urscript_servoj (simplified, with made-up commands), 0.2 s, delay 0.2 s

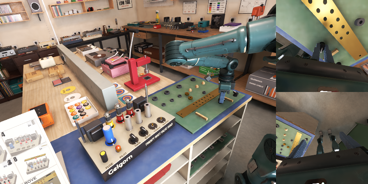R joints 102 12 -85 79 -80 99 -112, 481 -10 324, 0 0 -100, 0 -100 0, 110. L joints 46 73 -84 131 56 -71 141, 273 277 30, 0 0 -100, 98 -21 0, 14. Torso joints 502. Base. Camera -475 520 542, 82 24 -52, 21 -97 -12
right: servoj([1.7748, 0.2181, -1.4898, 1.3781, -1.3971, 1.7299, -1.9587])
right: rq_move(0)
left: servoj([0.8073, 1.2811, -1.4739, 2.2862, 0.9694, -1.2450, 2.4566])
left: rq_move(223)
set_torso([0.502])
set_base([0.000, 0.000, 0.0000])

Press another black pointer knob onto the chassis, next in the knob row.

right: servoj([1.7751, 0.2178, -1.4897, 1.3788, -1.3970, 1.7300, -1.9578])
left: servoj([0.8264, 1.4965, -1.4346, 2.3233, 1.0963, -1.1809, 2.2405])
left: rq_move(241)
